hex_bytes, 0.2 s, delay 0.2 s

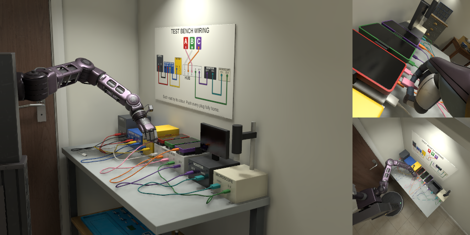R -97 434 1673, 19 98 5, 50 -5 -86, 1, tips 14 29 89, 16 48 90, 6 37 53, -8 36 47, -18 35 43. Base. Camera 523, 0 19 98, 100 0 0

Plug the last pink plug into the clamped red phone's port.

80880480D7F3801836FFF800800800800800800800800800800800800800800800800800800
